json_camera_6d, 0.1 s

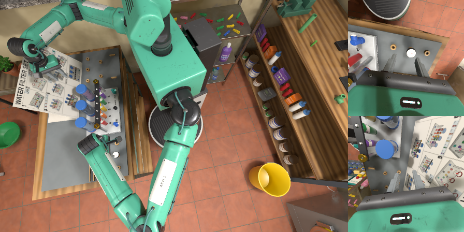R -606 -210 824, 1 32 95, -89 43 -13, 37. L -328 179 813, 1 31 95, 18 93 -31, 52. Base. Camera 1836, -1 -31 -95
{"right": {"position": [-0.606, -0.210, 0.824], "rotation": [0.449, 0.846, -0.288, -0.893, 0.430, -0.131], "gripper": 0.037}, "left": {"position": [-0.328, 0.179, 0.813], "rotation": [0.984, -0.174, 0.045, 0.179, 0.933, -0.311], "gripper": 0.052}, "base": [0.000, 0.000, 0.000]}

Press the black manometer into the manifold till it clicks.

{"right": {"position": [-0.607, -0.210, 0.824], "rotation": [0.449, 0.846, -0.288, -0.893, 0.430, -0.131], "gripper": 0.037}, "left": {"position": [-0.325, 0.203, 0.829], "rotation": [0.984, -0.174, 0.044, 0.179, 0.932, -0.315], "gripper": 0.052}, "base": [0.000, 0.000, 0.000]}
